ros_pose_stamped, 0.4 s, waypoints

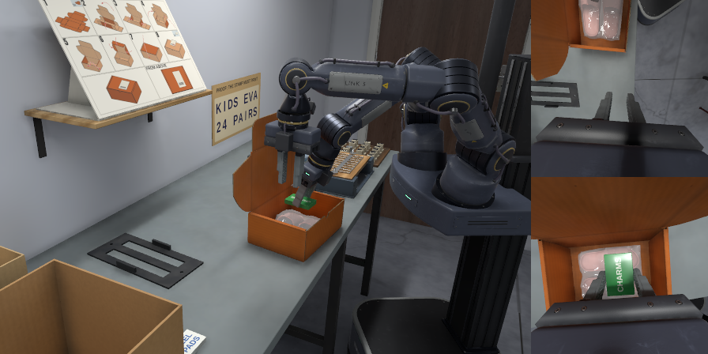R 513 128 100, 28 -21 -94, -60 -80 0, 49. L 585 353 248, 0 0 -100, -80 60 0, 26. Base. Camera 719 1262 613, -8 -93 -37, -100 8 3
right_pose: {position: {x: 0.5132, y: 0.1279, z: 0.1004}, orientation: {x: 0.935, y: -0.309, z: 0.165, w: 0.055}}
right_gripper: {position: 0.0488}
left_pose: {position: {x: 0.5845, y: 0.3534, z: 0.2481}, orientation: {x: -0.449, y: 0.893, z: -0.001, w: 0.000}}
left_gripper: {position: 0.0261}
base: {forward: 0.0000, left: 0.0000, turn_left: 0.000}

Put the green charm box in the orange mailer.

right_pose: {position: {x: 0.5139, y: 0.1275, z: 0.0728}, orientation: {x: 0.935, y: -0.309, z: 0.166, w: 0.054}}
right_gripper: {position: 0.0462}
base: {forward: 0.0001, left: -0.0001, turn_left: 0.000}
